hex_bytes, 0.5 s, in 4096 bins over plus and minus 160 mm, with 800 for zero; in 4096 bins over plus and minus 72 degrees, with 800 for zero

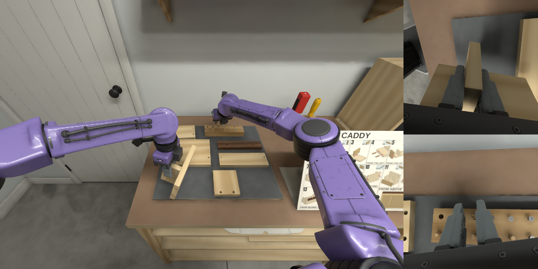R 90 532 682, -11 82 56, 98 0 18, 19. L -112 476 326, -4 100 -4, 26 5 96, 22. Base. Head -15 43. Camera 615, 0 68 73, 100 0 0

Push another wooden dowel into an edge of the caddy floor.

800800800800800800CC377F7EB77BA3055458AFFF800800800800800
